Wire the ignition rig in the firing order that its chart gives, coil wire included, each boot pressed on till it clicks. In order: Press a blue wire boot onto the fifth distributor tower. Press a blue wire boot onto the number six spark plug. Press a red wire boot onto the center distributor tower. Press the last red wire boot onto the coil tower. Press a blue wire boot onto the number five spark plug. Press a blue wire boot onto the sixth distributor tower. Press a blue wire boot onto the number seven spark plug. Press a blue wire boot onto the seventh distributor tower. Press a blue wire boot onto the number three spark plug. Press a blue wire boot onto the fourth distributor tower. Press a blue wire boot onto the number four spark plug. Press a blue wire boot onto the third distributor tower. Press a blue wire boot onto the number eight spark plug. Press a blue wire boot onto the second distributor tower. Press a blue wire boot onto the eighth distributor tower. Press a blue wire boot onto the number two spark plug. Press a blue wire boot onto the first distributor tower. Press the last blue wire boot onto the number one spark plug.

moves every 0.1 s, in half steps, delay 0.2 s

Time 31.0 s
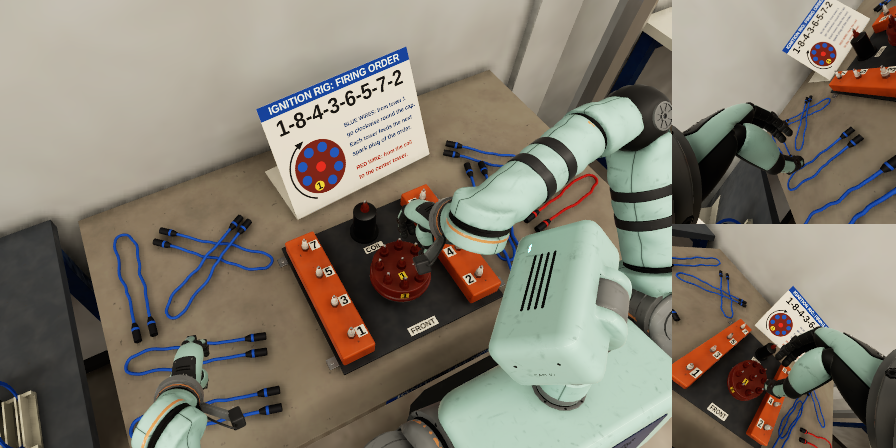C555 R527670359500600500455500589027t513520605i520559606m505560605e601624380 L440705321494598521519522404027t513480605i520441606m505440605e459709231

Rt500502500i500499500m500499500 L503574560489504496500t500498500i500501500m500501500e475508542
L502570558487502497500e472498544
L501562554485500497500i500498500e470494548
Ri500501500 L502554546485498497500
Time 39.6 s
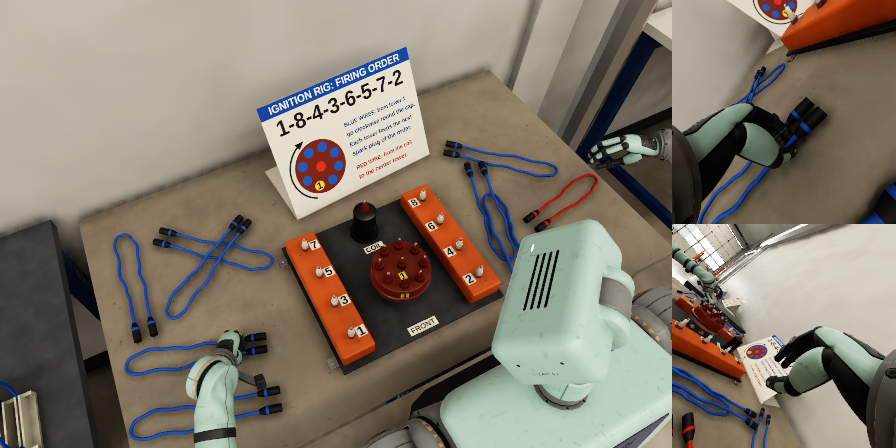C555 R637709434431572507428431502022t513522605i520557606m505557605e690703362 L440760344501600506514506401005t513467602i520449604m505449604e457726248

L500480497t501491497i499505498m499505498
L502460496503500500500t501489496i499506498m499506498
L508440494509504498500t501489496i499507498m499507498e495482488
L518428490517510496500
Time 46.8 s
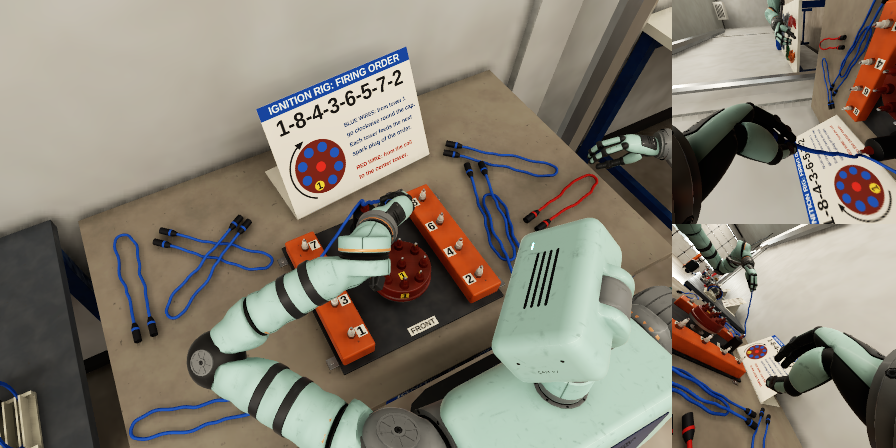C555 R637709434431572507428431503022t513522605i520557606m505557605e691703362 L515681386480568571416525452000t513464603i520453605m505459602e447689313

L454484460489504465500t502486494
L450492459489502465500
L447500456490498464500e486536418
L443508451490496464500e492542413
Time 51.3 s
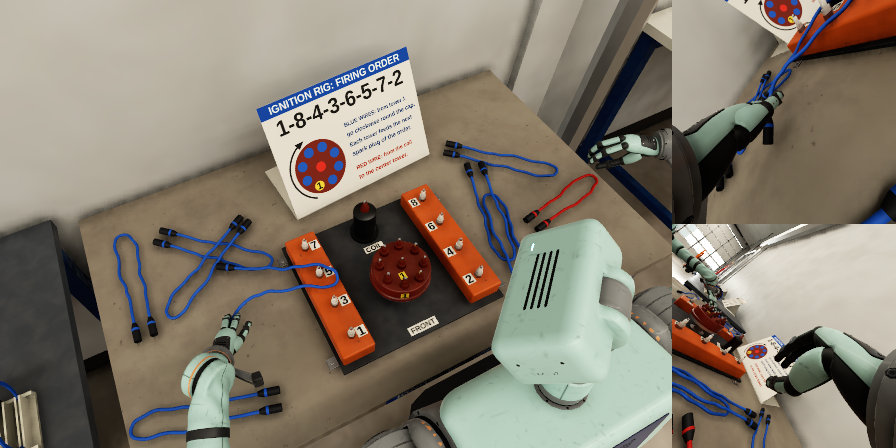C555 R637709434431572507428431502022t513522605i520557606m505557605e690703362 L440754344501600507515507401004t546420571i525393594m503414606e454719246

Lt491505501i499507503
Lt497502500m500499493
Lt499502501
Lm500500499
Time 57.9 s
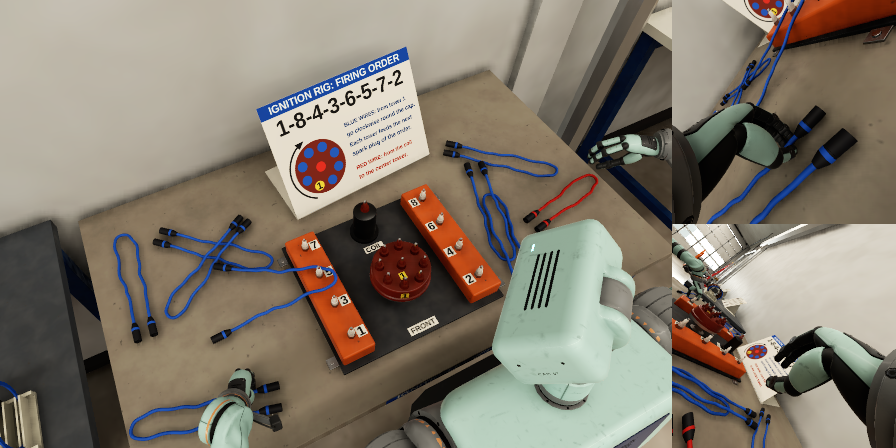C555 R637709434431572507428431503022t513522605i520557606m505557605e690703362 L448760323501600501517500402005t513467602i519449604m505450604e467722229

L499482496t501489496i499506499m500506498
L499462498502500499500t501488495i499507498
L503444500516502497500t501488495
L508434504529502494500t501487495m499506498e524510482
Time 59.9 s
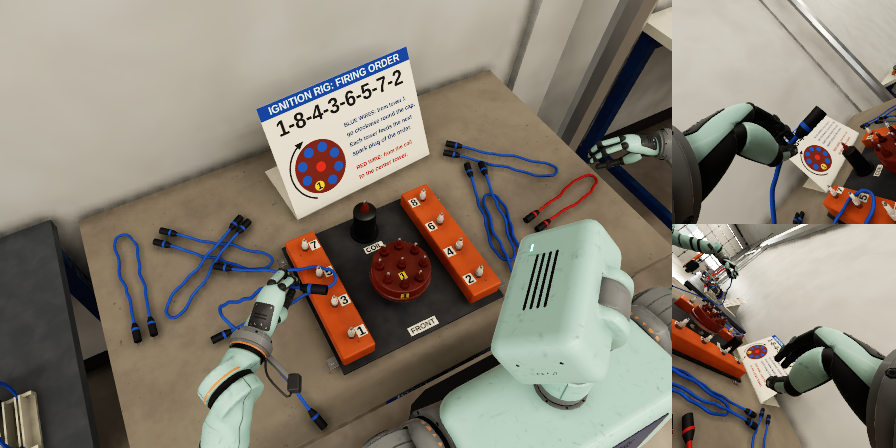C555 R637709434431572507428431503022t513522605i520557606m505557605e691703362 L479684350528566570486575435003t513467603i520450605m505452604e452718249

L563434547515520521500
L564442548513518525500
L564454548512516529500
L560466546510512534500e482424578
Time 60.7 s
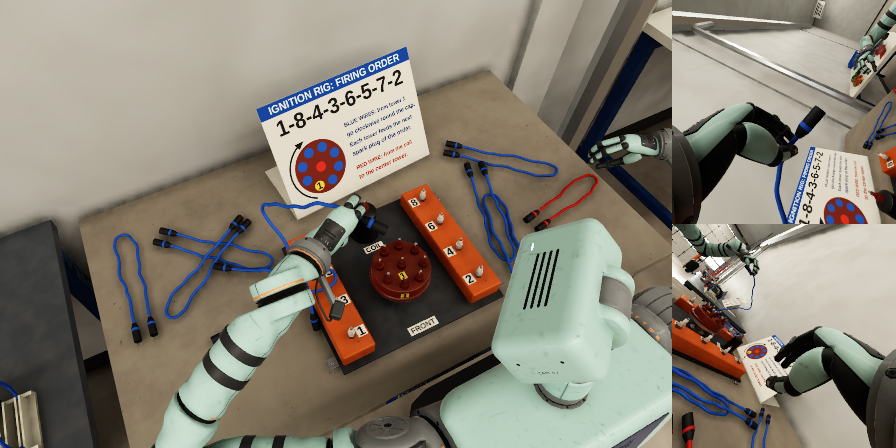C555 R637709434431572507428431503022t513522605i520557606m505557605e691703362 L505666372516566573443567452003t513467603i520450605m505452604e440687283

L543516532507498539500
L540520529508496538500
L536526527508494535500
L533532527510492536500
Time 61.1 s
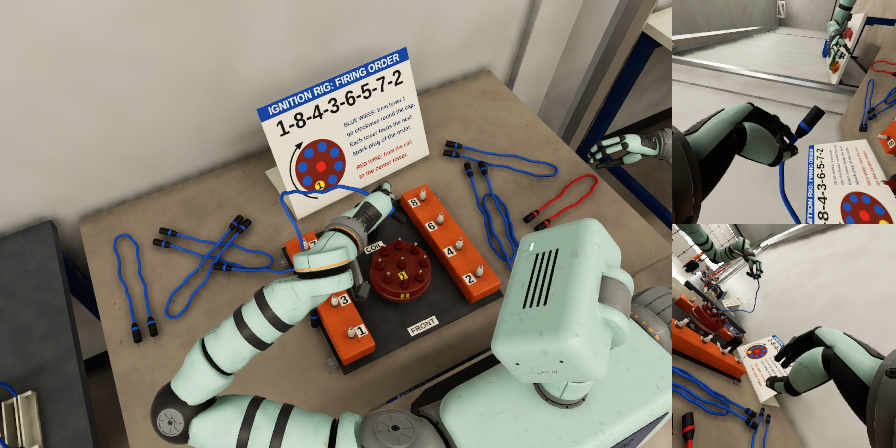C555 R637709435431572507428431503022t513522605i520557606m505557605e691703362 L513669380496564576427550454003t514467603i520450605m505452604e442682300

L532536526508492538500
L529540525510490536500
L528544524511490535500
L525546521511490535500m500507497
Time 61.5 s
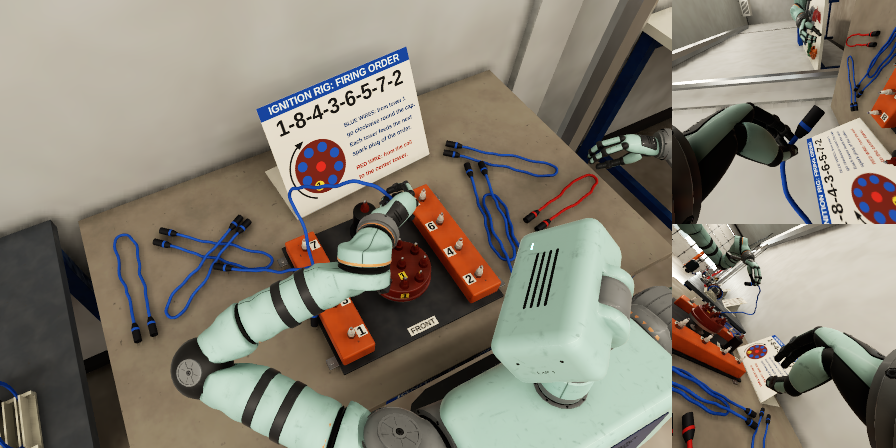C555 R637709434431572507428431503022t513522605i520557606m505557605e691703362 L520677387474555579419532452003t514467603i520450605m505452604e447682315

L522550520511488535500
L521552519513488534500
L520554517513488534500m500507497
L516556516513486531500
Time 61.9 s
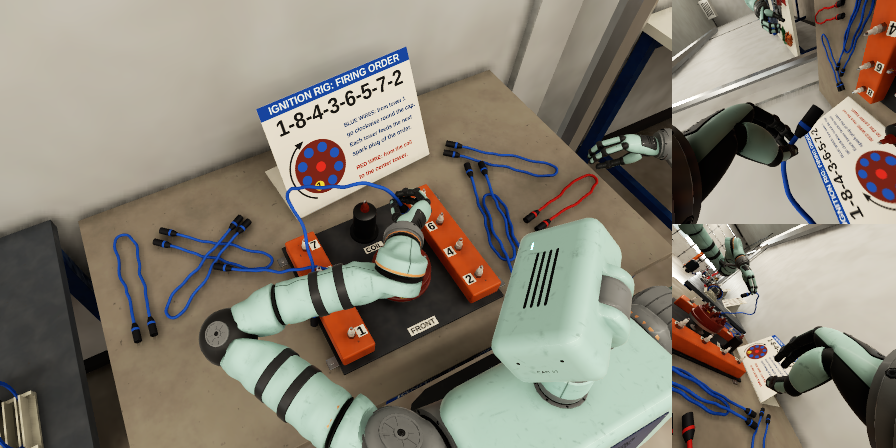C555 R637709434431572507428431503022t513522605i520557606m505557605e691703362 L525689393453536580417513446003t514467604i520450605m505453604e455687327

L513558513513486531500
L512558511514488532500t501484493
L509556508514488530500
L507552505515488527500
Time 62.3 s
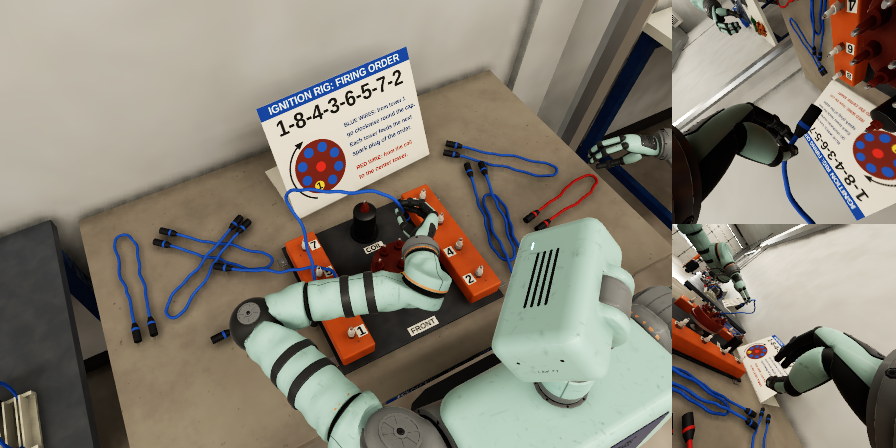C555 R637709435431572507428431503022t513522605i520557606m505557605e691703362 L527700396440518578421500439003t514467604i520450605m505453604e463698335

L504542499510492518500
L502532496505496509500e508514504
L499516496e501502502
hold
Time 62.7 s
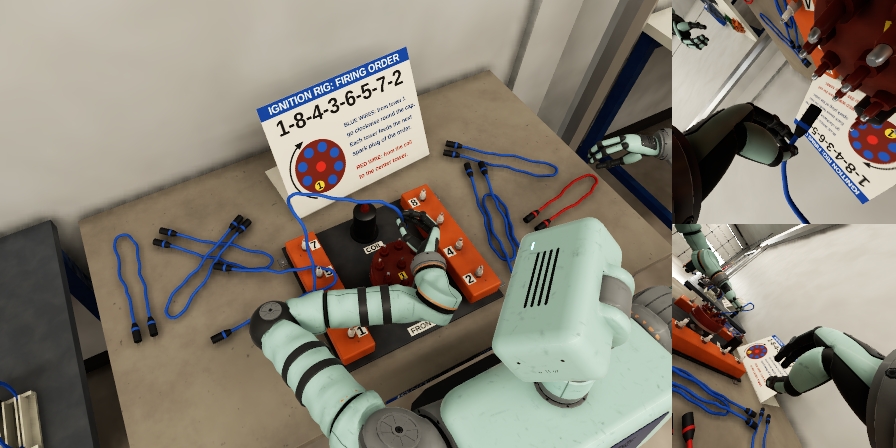C555 R637709434431572507428431503022t513522605i520557606m505557605e691703362 L528710397434502575425494434003t514467604i520450605m505453604e468705337

L499498498
hold
hold
hold
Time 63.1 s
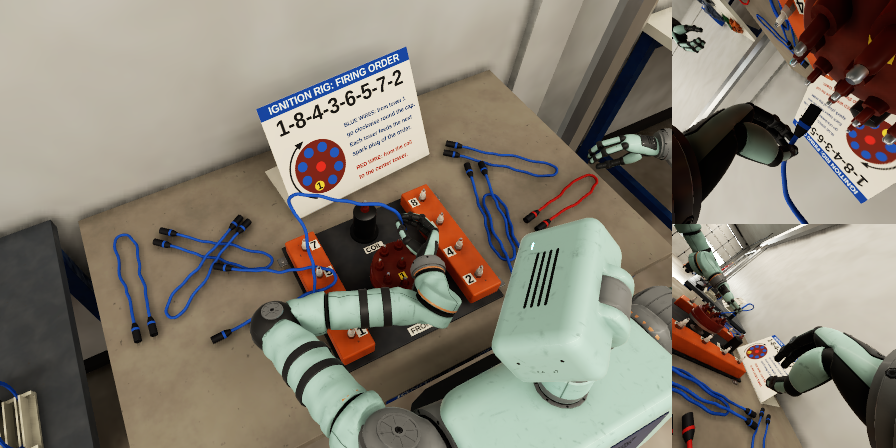C555 R637709434431572507428431503022t513522605i520557606m505557605e691703362 L528711397434503575425494434003t514467604i520450605m505453604e468705337

L495498494498500507500
L492502491497500513500t501484494
L494506492498500510500
L496506495
L500508497
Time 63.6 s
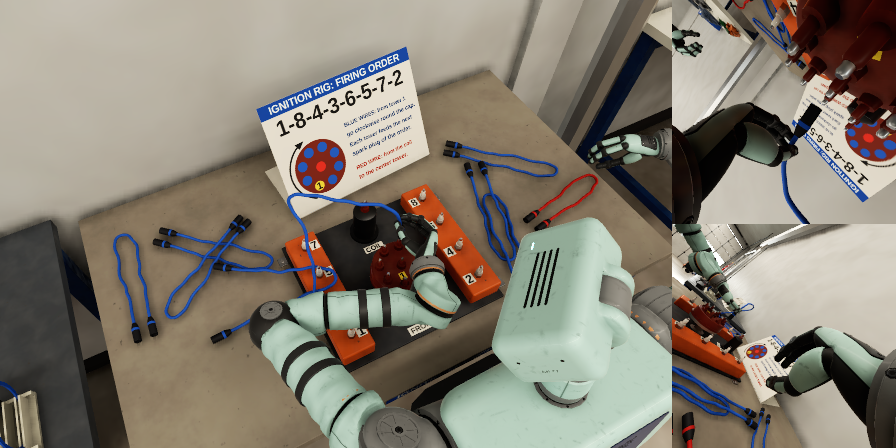C555 R637709434431572507428431503022t513522605i520557606m505557605e691703362 L527712396434500575426489434003t514467604i520450605m505453604e467705336

L500508497
L500508497500500503500
L502506499498500507500
L504506499498500510500
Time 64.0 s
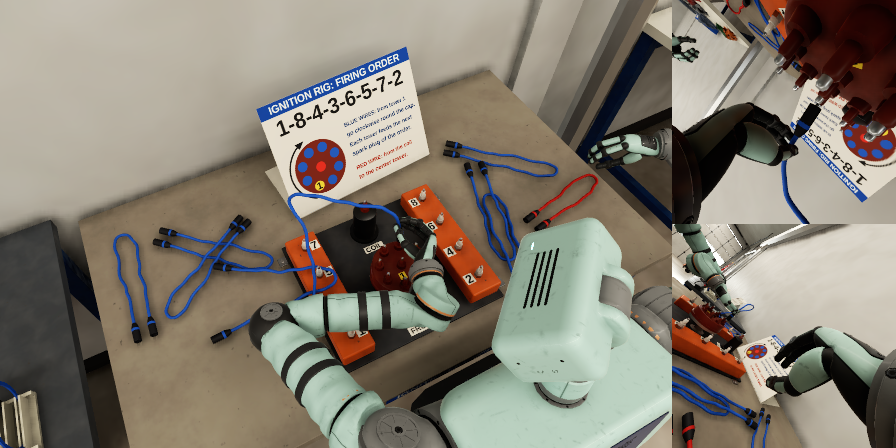C555 R637709434431572507428431503022t513522605i520557606m505557605e691703362 L527714396434500575426488434003t514467604i520450605m505453604e467706336

L507506499499500511500
L507506499497500513500
L504508499
L500510497
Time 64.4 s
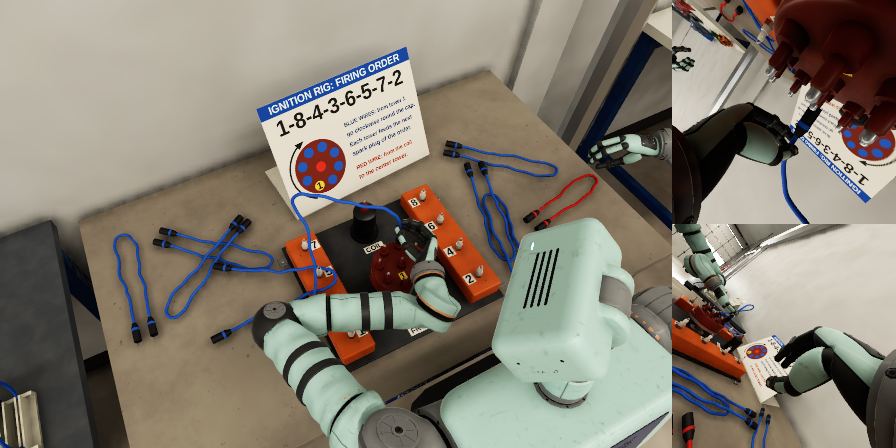C555 R637709434431572507428431503022t513522605i520557606m505557605e691703362 L528716397434495575427482434003t514467604i520450605m505453604e469706338

L497512497498500501500
L499512498
L500512497
L500514497
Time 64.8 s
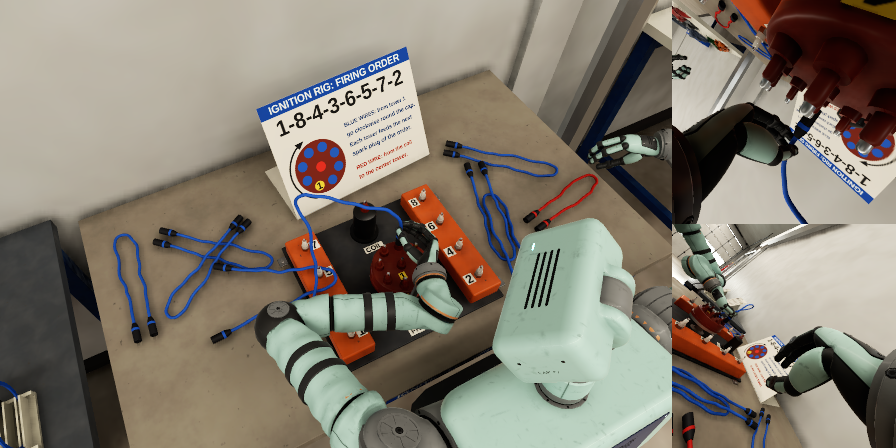C555 R637709434431572507428431502022t513522605i520557606m505557605e691703362 L528718397434494575428479434003t514467604i520450605m505453605e470707338

L497516497i499509497e500498500
L497518497
L499516498
L499520498
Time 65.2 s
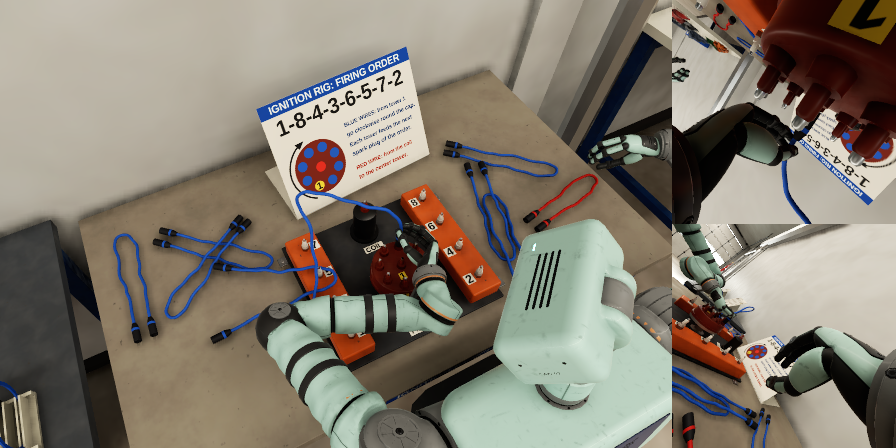C555 R637709434431572507428431502022t513522605i520557606m505557605e691703362 L529720397434494575428479434003t513467604i519451605m505453605e470707337

L497520497m499507497
Lt504482493i499509497
hold
hold
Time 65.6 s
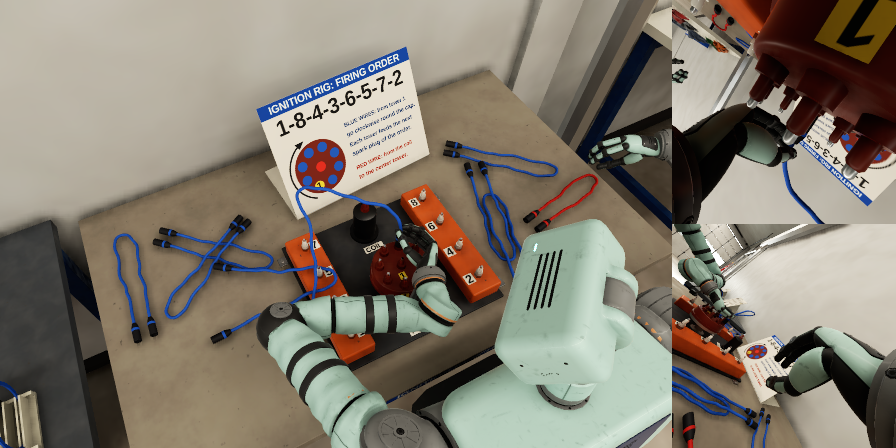C555 R637709434431572507428431503022t513522605i520557606m505557605e691703362 L529721397434493575428480434003t509469604i519451605m505454604e470707337

L498512494m500507497
hold
hold
hold
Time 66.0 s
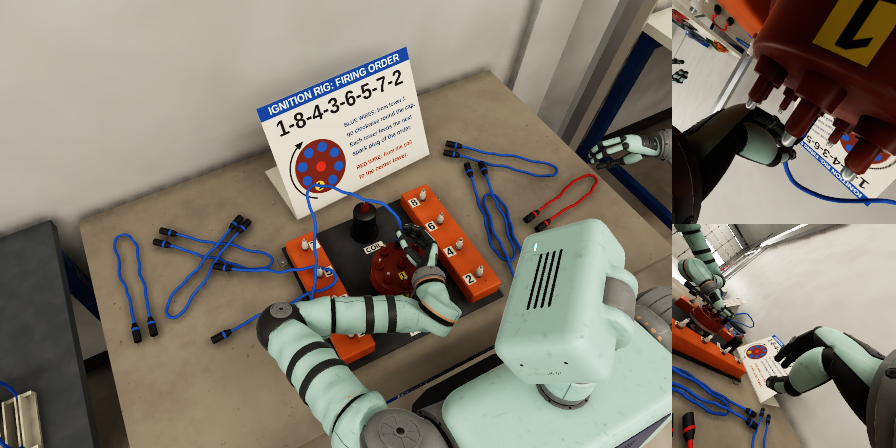C555 R637709434431572507428431502022t513522605i520557606m505557605e691703362 L529721397434493575428480434003t509469604i519452605m504454605e470708337

hold
hold
hold
hold
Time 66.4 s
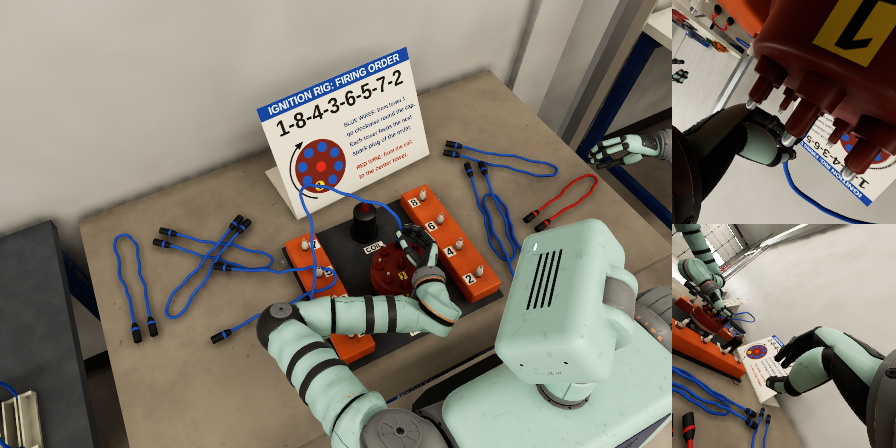C555 R637709434431572507428431502022t513522605i520557606m505557605e691703362 L529721397434493575428480434003t509469604i519452605m504454605e470708337

hold
hold
hold
hold
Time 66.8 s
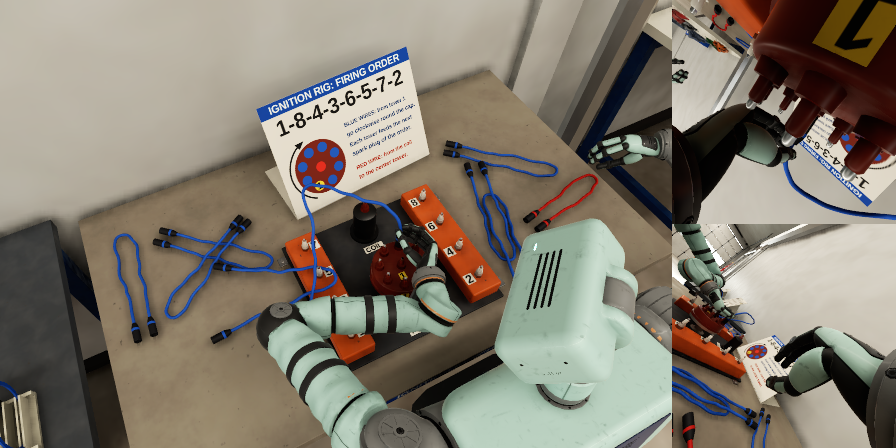C555 R637709434431572507428431502022t513522605i520557606m505557605e691703362 L529721397434493575428480434003t509469604i519451605m504454605e470708337

hold
L499506496t506482493
L499500496t505489496i499505498m501503498
Lt504502499i500496499m501494500
Lt504509500i500492500m501489501
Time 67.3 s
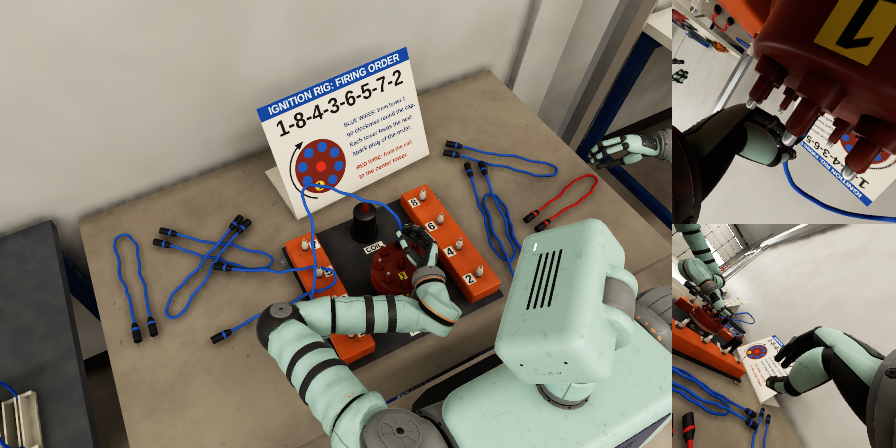C555 R637709434431572507428431502022t513522605i520557606m505557605e691703362 L529721397434494575428479434003t509469604i520452605m504454605e470707337

Lt504509500i501492500m501488501
L502498496t503508500i501494500m500493500
Lt501503500i500498500m500498500
hold
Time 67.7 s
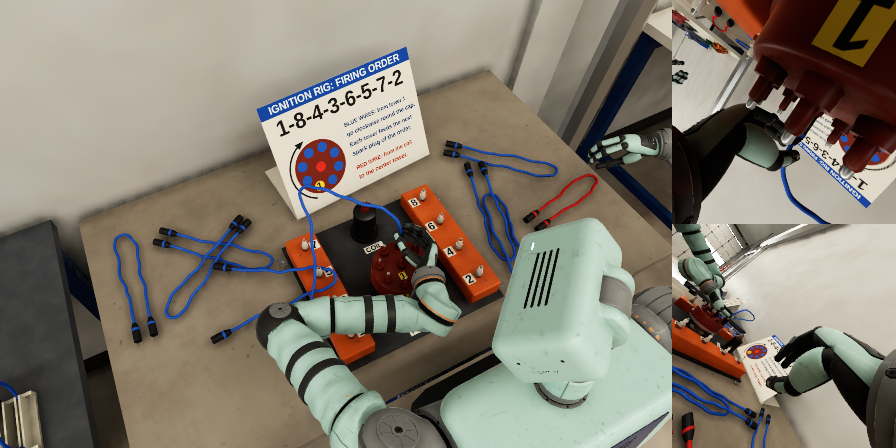C555 R637709435431572507428431503022t513522605i520557606m505557605e691703362 L529721397434495575428479434020t513477604i520444605m506444605e470708337

Lt499499500i500501500
hold
hold
L497498497
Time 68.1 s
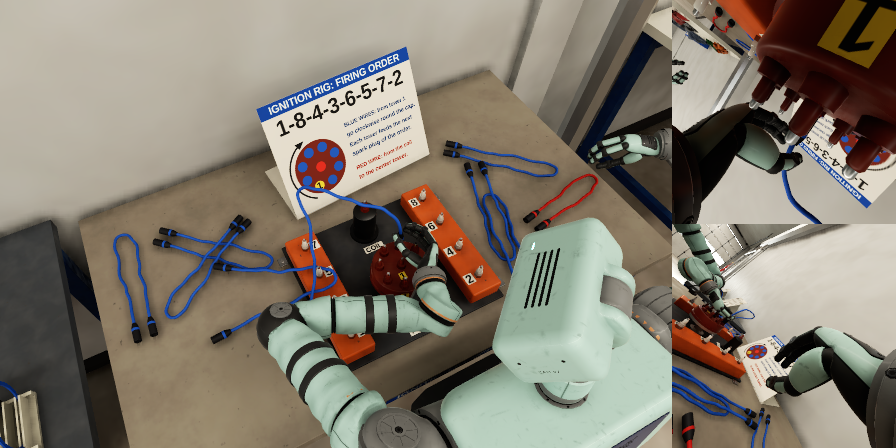C555 R637709434431572507428431502022t513522605i520557606m505557605e691703362 L529721397434495575428479434023t513478604i520443605m505443605e470708337

R496496495 L495498497 B500499500
R492496494 L493498495 B500497500
R491498492 L492498494 B500495500
R488498492 L488498492 B500493500
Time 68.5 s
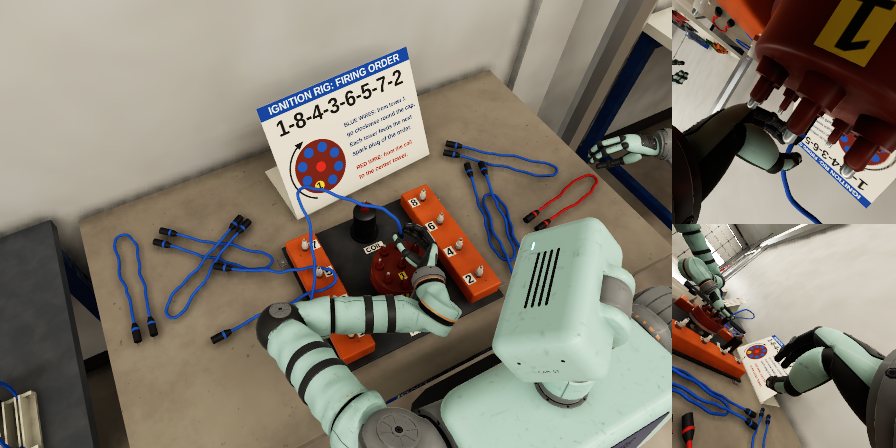C555 R637709434431572507428431502022t513522605i520557606m505557605e691703362 L529721397434495575428479434022t512478604i520443605m505443605e470708337

R484498490 L484498490 B499492500
R481498490 L481498490 B499490500
R478496487 L477496488 B500488500
R476496487 L476496487 B500487499
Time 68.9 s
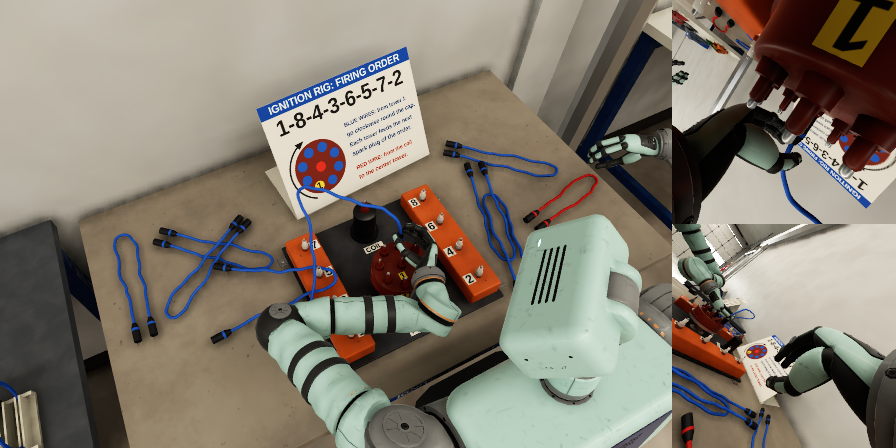C555 R637710434431572507428431503022t513522605i520557606m505557605e695704362 L529721397434495575428479435022t512478604i520443605m505443605e470707336

R473498489 L474498488e477484485 B499486499
R472496485 L473498486e476482484 B499485500
R472496482 L470498483e475486479 B499485500
R470496483 L469496484e475486477 B499485500
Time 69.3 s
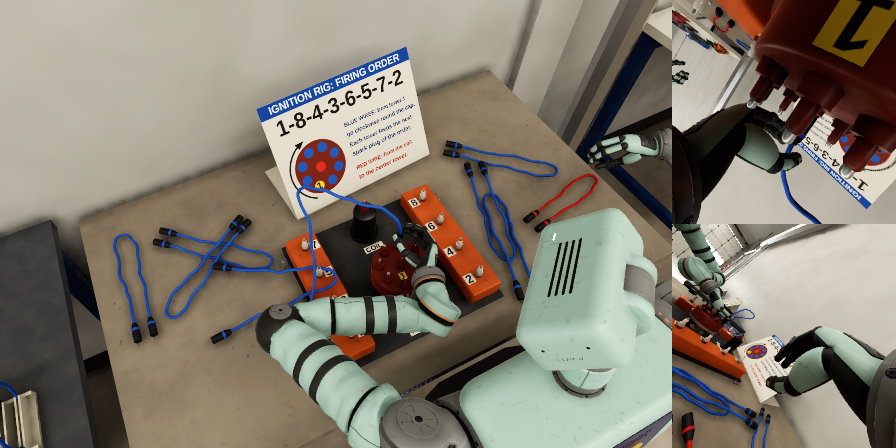C555 R637709435431572507428431503022t513522605i520557606m505557605e701705364 L529721397434495575427479435022t512478604i520443605m505443605e471704335

R469496484 L469496484e476486478 B499484499
R470496486 L469498484e478486477 B500484499
R473498486 L471498488e478486477 B500485500
R471496488 L473498486e481486477 B499485500
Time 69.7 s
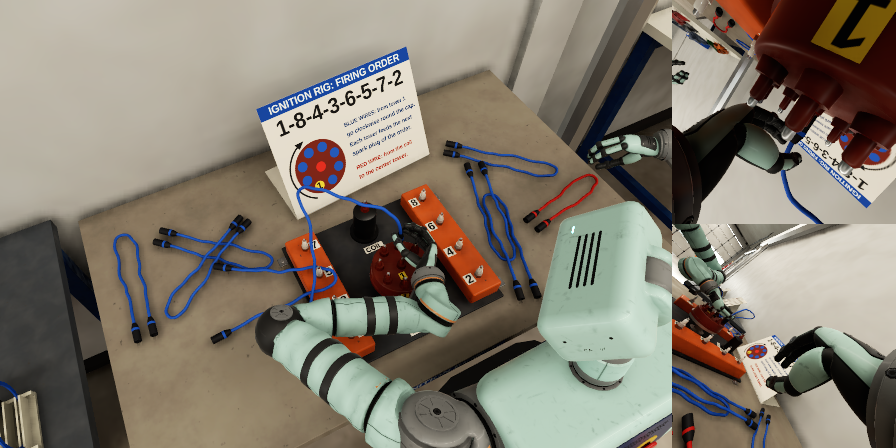C555 R637709434431572507428431503022t513522605i520557606m505557605e707706366 L529721396434495575427479435022t512478604i520443605m505443605e472701333

R472496485 L473498483e482486479 B499486500
R476496484 L477496485 B499487500
R478496487500498500500 L477498488 B499489499
R481496490 L479498491 B500490499
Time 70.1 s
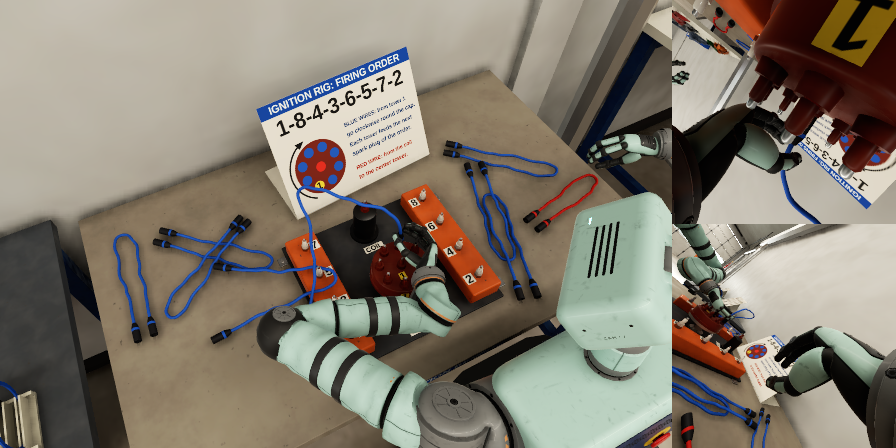C555 R637709434431572507428431503022t513522605i520557606m505557605e713707368 L529721397434495575427479435022t512478604i520443605m505443605e473698330

R482496491 L482498491 B500491500
R486498493 L486498493 B500493500
R492496494 L492496494 B500495500
R495496494 L495496494
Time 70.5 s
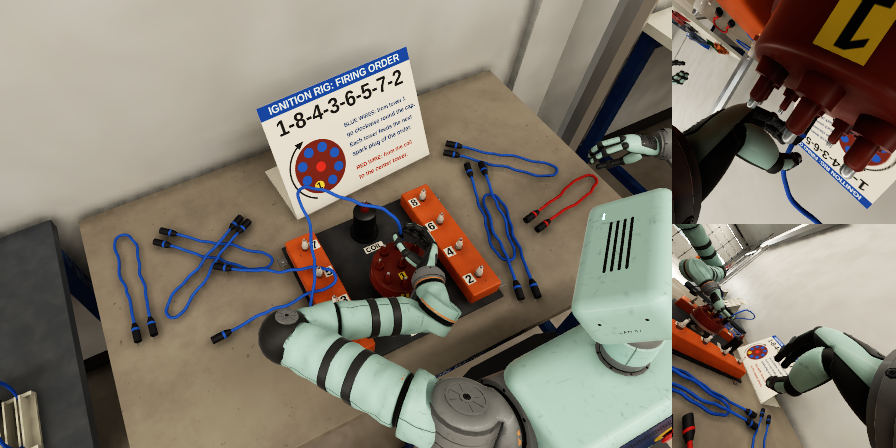C555 R637709435431572507428431502022t513522605i520557606m505557605e716707370 L529721397434495575427479435022t512478604i520443605m505443605e474696328

R496496495 L496498495
hold
hold
hold
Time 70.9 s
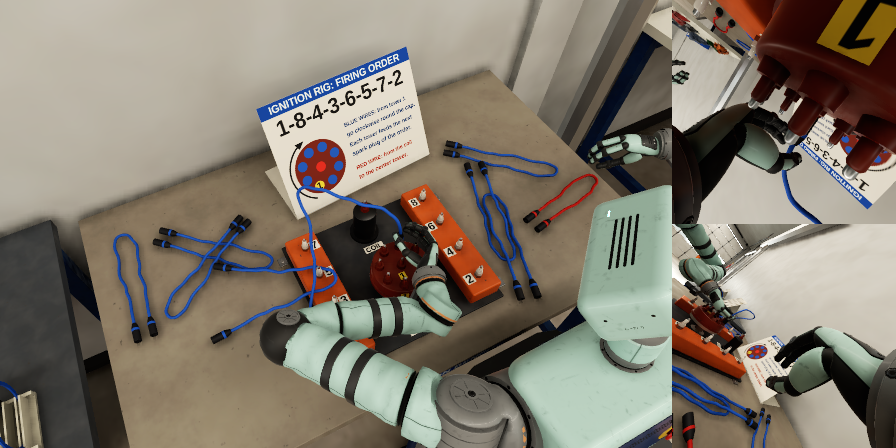C555 R637709434431572507428431502022t513522605i520557606m505557605e716707370 L529721397434495575427479435022t512478604i520443605m505443605e474696328

hold
R500498497 L500500497
Re498494501 Le503494497
R497498497e497488500 Le506486495
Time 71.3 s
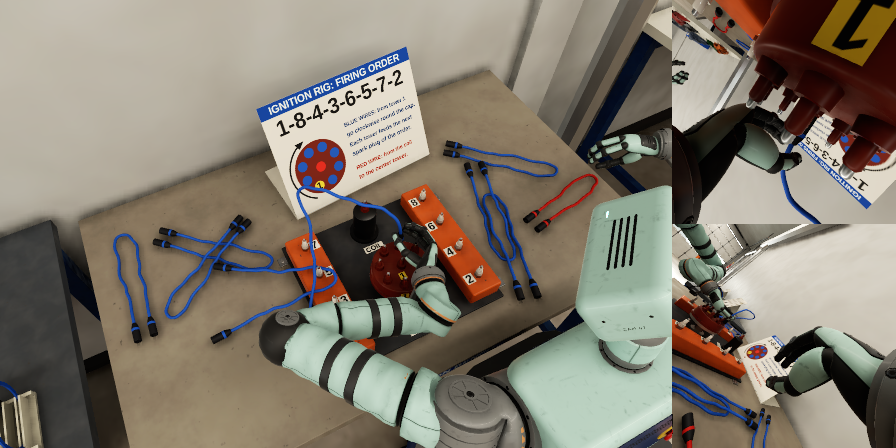C555 R637709435431572507428431502022t513522605i520557606m505557605e716707370 L529721397434495575427479435022t512478604i520443605m505443605e474696328

Re496482498 Le509480492
Re496482498 Le511478491
Re495480497 Le511476491
Re496480498 Le510476494
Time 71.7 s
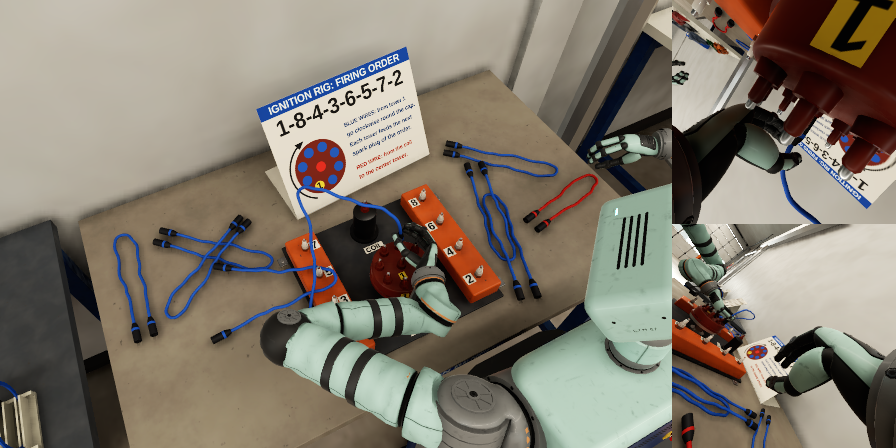C555 R637709435431572507428431502022t513522605i520557606m505557605e716704370 L529721397434494575427479435022t512478604i520443605m505443605e476692327

R500498497e496484498 L499498498e509478495
R500496497e496488498 Le507484496
Re499490498 L497496497
hold
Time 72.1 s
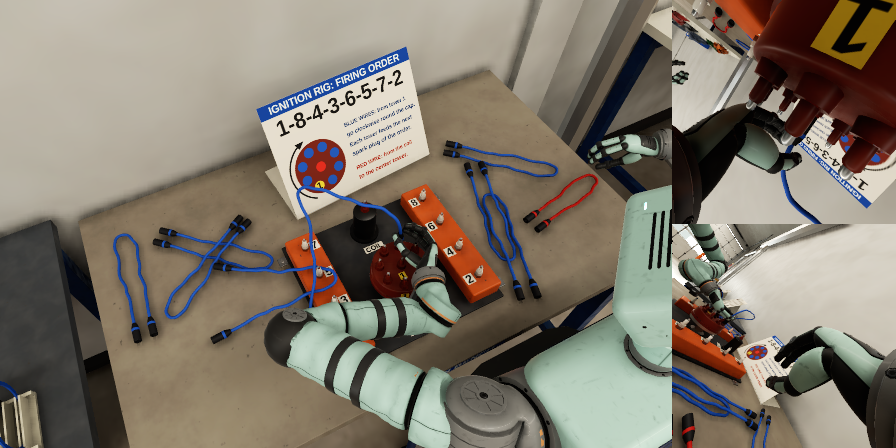C555 R637709434431572507428431502022t513522605i520557606m505557605e715700369 L529721397434494575427479435022t512478604i520443605m505443605e478688325

hold
L499496498
hold
L500496497
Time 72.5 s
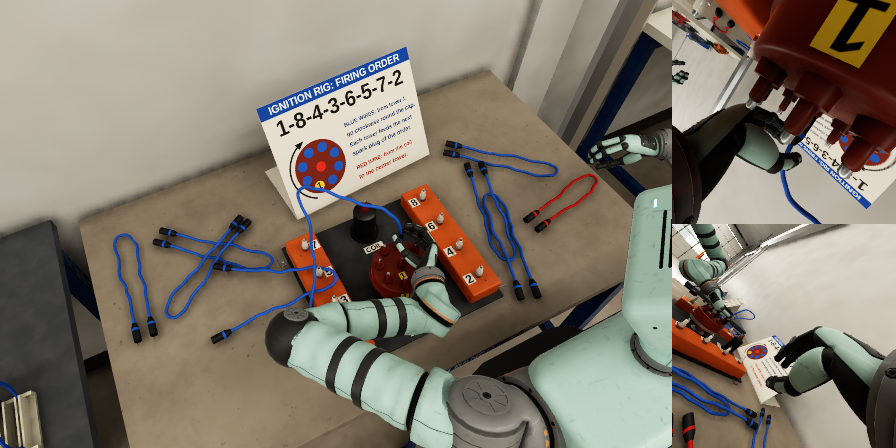C555 R637710434431572507428431502022t513522605i520557606m505557605e715700369 L529721397434495575427479435022t512478604i520443605m505443605e478687325

L504494492
L513486481
L522480471502500496500
L522478471507500486500
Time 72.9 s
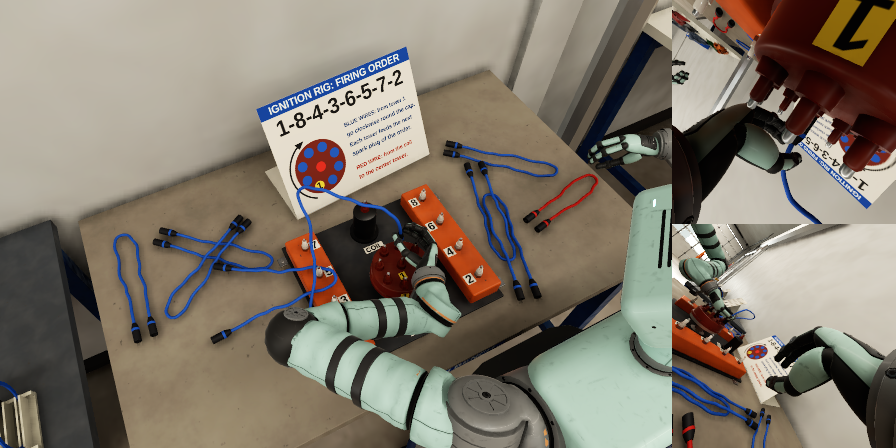C555 R637709434431572507428431502022t513522605i520557606m505557605e715700369 L529721396434495575427479435022t512478604i520443605m505443605e478688325

L515476477509502477500
L504478483513502468500e491504484
L497480490516502466500
L491480495517500467500
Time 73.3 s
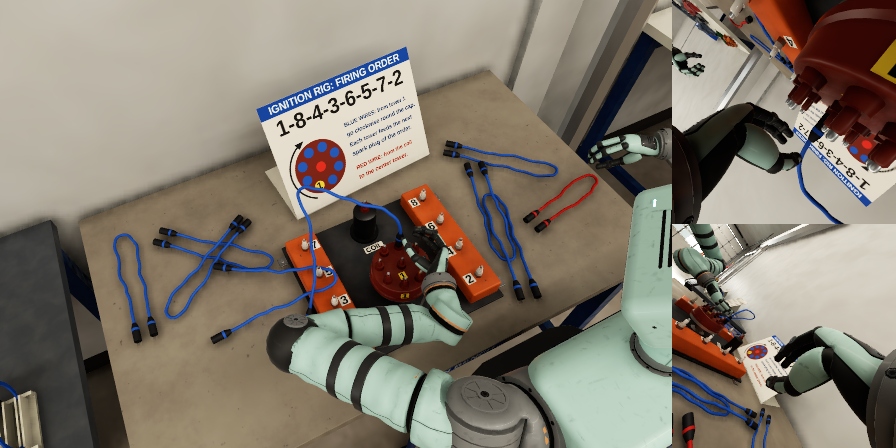C555 R637709434431572507428431502022t513522605i520557606m505557605e715700369 L534717391434500576425491435022t512478604i520443605m505443605e478691322

L487480497517498467500
L485482497517498467500
L483484499519498466500e495510478
L480486498519496466500e496512480
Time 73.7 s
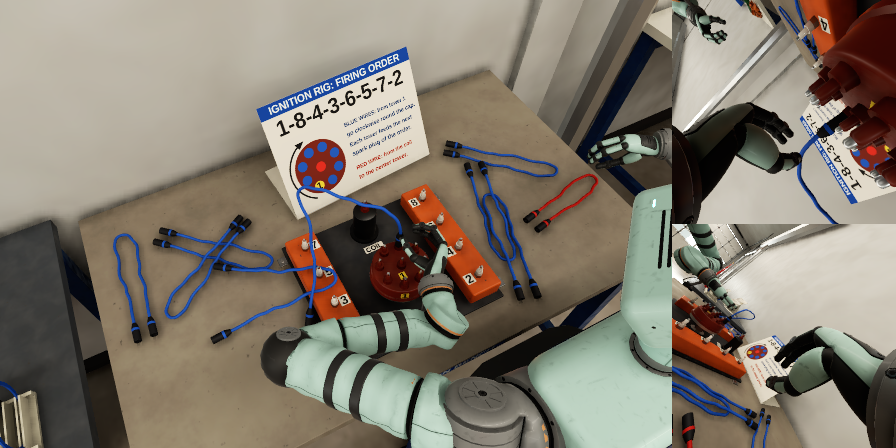C555 R637709434431572507428431502022t513522605i520557606m505557605e715700369 L532713390435508576427519435022t512478604i520443605m505443605e476694317

L479486500517494467500e498516478
L479488500518494469500e499522480
L477490498518492469500e502524480
L475492498517492467500e505526481
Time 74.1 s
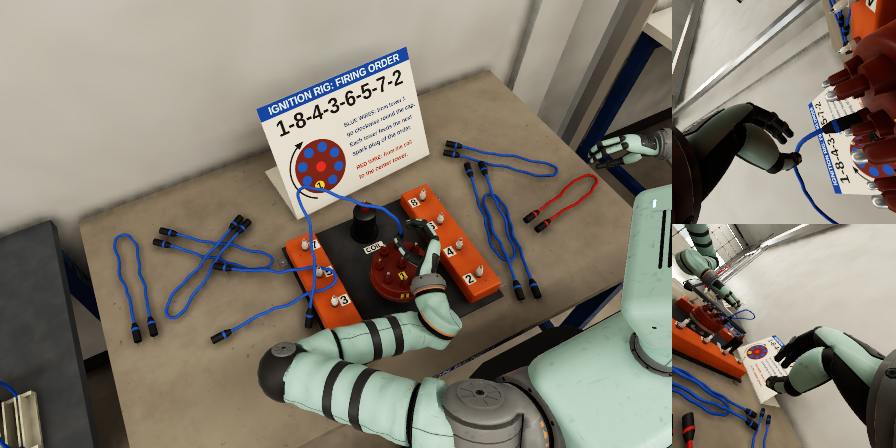C555 R637709434431572507428431502022t513522605i520557606m505557605e715700369 L527711391435515575437545437022t512478604i520443605m505443605e475697312

L475492498517490467500e506526482
L475494495516488469500
L475492495516488469500
L473496496516488469500
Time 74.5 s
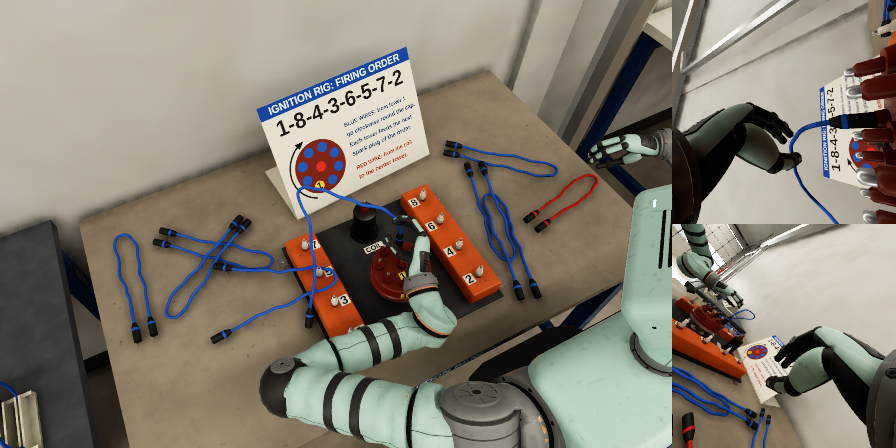C555 R637709434431572507428431502022t513522605i520557606m505557605e715700369 L522710391435521573456567440022t512478604i520443605m505443605e476703308

L472498495516488469500
L472498492514488467500e510528484
L471498490514486467500e511528485
L471500490513486468500e513530484
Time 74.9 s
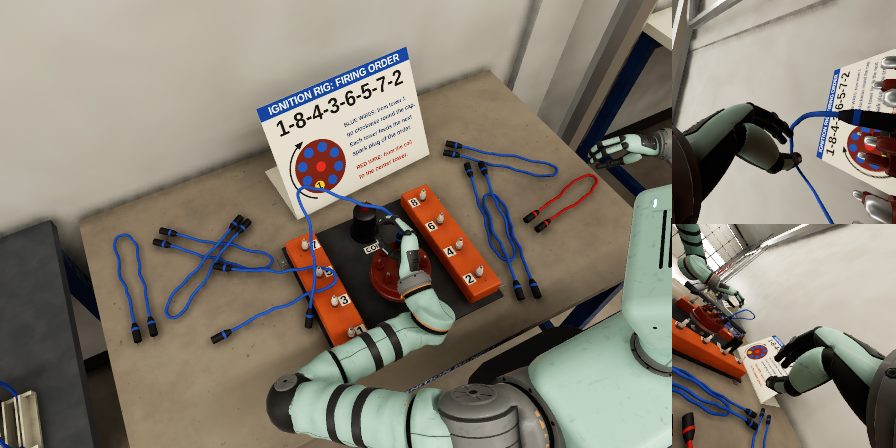C555 R637709434431572507428431502022t513522605i520557606m505557605e715700369 L516710390435530570479581446022t512478604i520443605m505443605e478709303

L470500489511486467500e516530482
L470502486510484468500e516530482
L469504484509486467500
L469504484509486467500
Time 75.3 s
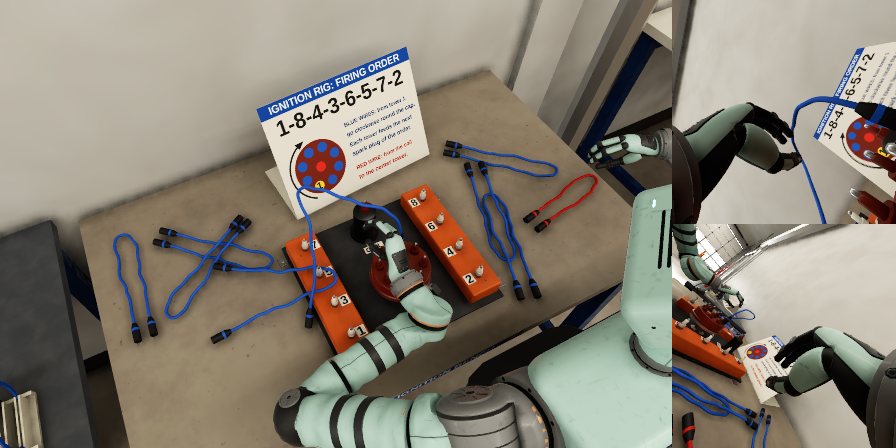C555 R637709434431572507428431502022t513522605i520557606m505557605e715700369 L509711388436540566506588452022t512478604i520443605m505443605e481716299

L467504483509486467500
L467504483507486465500
L468506480507488465500e512518477
L466508479506488466500e508514475
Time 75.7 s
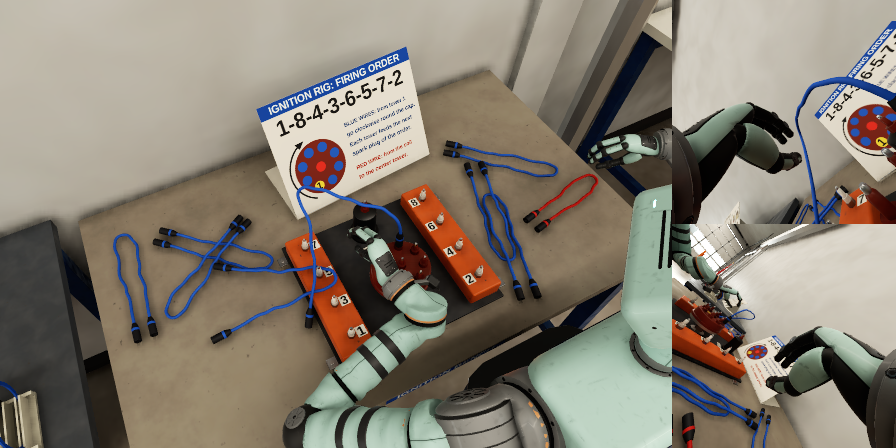C555 R637709434431572507428431502022t513522605i520557606m505557605e715700369 L503713385442553562534585460022t512478604i520443605m505443605e485722294

L466508479506488466500e512516474
L467508476504490465500e512514471
L467510476504490465500e510510468
L465512474504492465500e509508467
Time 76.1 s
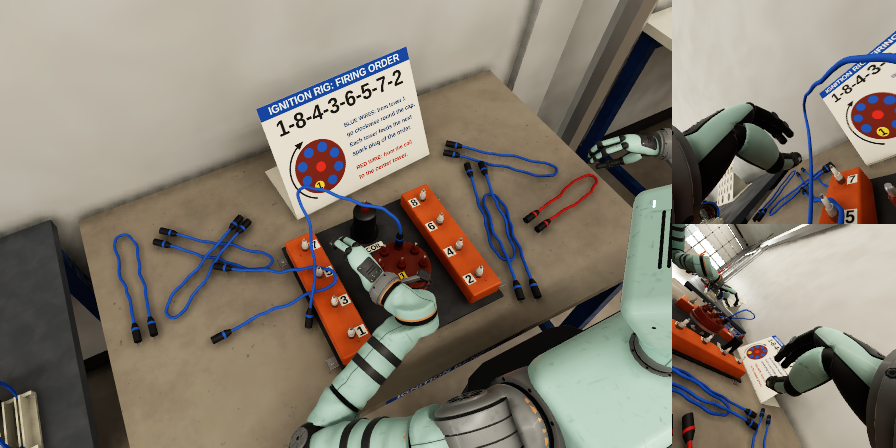C555 R637709434431572507428431502022t513522605i520557606m505557605e715700369 L496715381453564560559574467022t512478604i520443605m505443605e487725287

L467512473503492463500e506506464
L467512473505494462500e503502463
L467512473506494464500e501496460
L468514472504494465500e499494459
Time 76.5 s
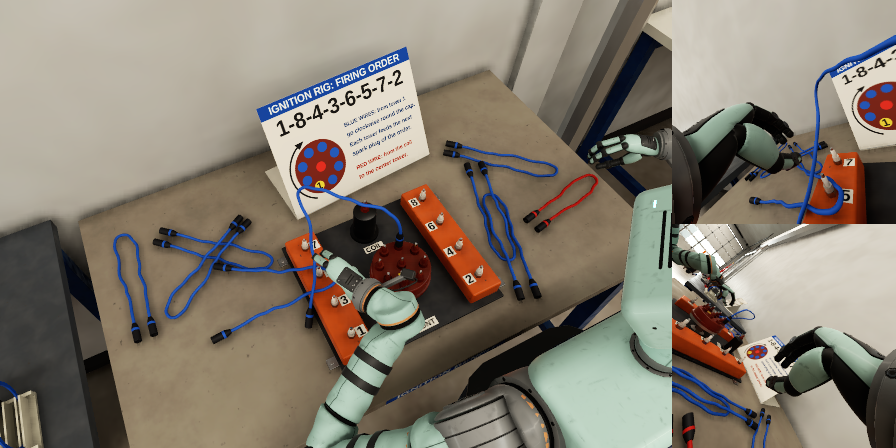C555 R637709434431572507428431502022t513522605i520557606m505557605e715700369 L489719375469574560579555473022t512478604i520443605m505443605e488725279

L468514472504496465500
L471516475506498464500
L474518475506500464500
L476518478506500464500
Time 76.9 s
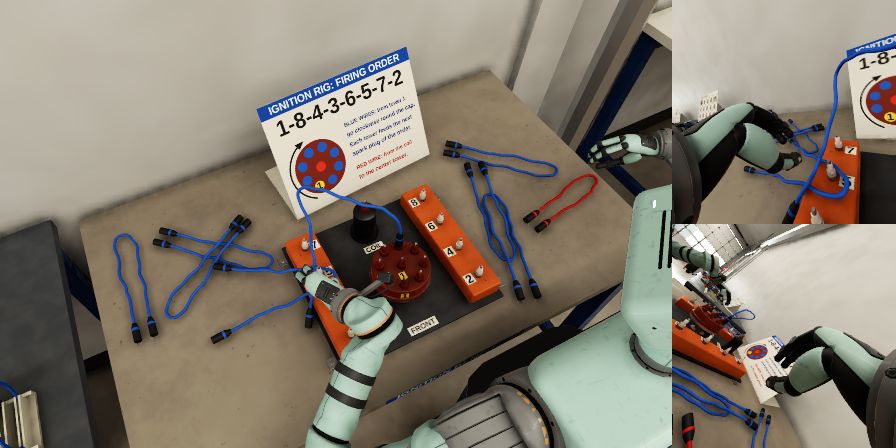C555 R637709434431572507428431502022t513522605i520557606m505557605e715700369 L482723370488577563592532477022t512478604i520443605m505443605e488723269

L480518485507500465500e499484464
L486518496508500469500e499490477
L494516502506500476500
L497508503503500487500
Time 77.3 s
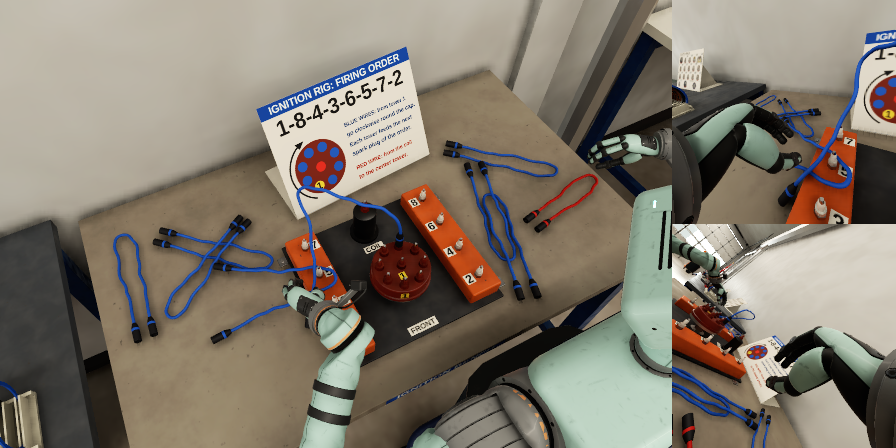C555 R637709434431572507428431502022t513522605i520557606m505557605e715700369 L478727367509574567597507478022t512478604i520443605m505443605e488720261

hold
hold
hold
hold
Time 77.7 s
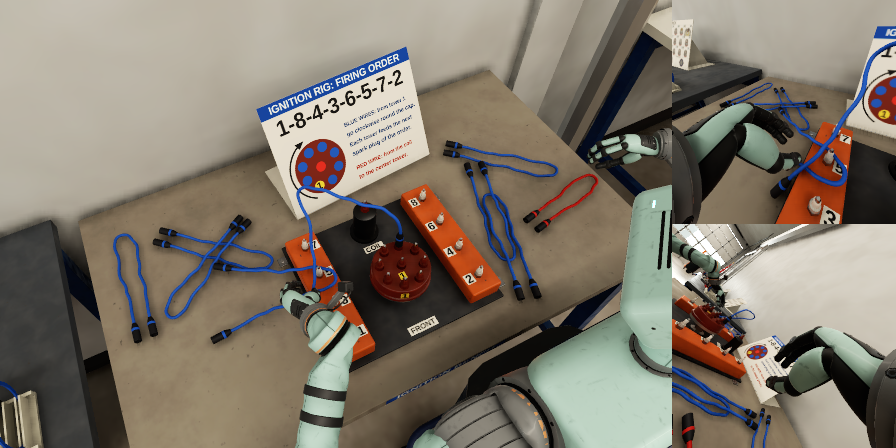C555 R637709434431572507428431502022t513522605i520557606m505557605e715700369 L478729367515572568598500478022t512478604i520443605m505443605e488720261

hold
L502500499
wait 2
L502512509
L504530520498502501500
